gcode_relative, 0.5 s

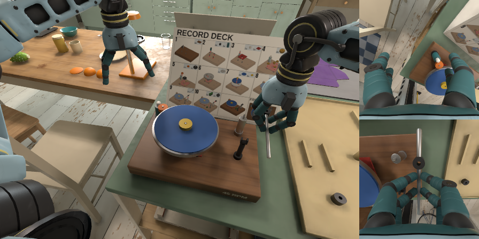R 505 -25 156, 0 -1 -100, 19 -98 1, 2, tips 19 -9 130, 19 9 130, -19 9 130, -19 -10 130. L 469 381 211, 0 0 -100, 71 -71 0, 112, tips 19 66 131, 19 -66 131, -19 -66 131, -19 66 131. Base. Camera 126 38 490, 62 31 -72, 45 -89 0

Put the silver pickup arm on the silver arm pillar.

T1 G91 G1 X-6.1 Y34.5 Z0.2 A0.1 B0.0 C0.8 S0.0
T2 G91 G1 X0.0 Y-0.4 Z0.1
